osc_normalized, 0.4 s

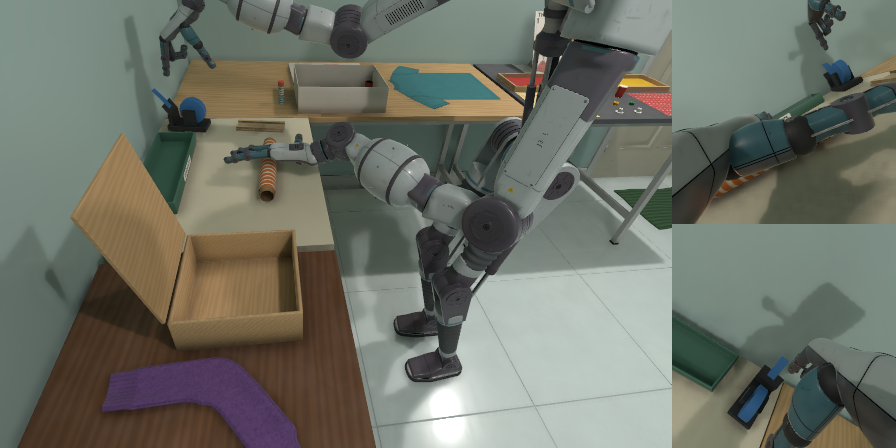R 845 -434 971, -18 0 -98, 98 0 -18, 85, tips 21 -14 152, 22 129 153, 9 55 93. L 604 -120 757, 47 -7 -88, -89 -2 -47, 119, tips 155 -9 50, 37 -177 119, 6 -190 125. Base. Camera 555 830 1384, -13 -76 -64, -99 12 6

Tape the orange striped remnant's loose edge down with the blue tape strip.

[0.173, -0.065, -0.073, 0.002, 0.005, -0.029, -0.44, 0.000, 0.000, 0.000, 0.000, 0.000, 0.000, 0.000, 0.000, 0.000, -0.363, 0.162, 0.037, 0.000, 0.000, 0.000, -1.00, 0.000, 0.000, 0.000, 0.000, 0.000, 0.000, 0.000, 0.000, 0.000, 0.000, 0.000, 0.000]
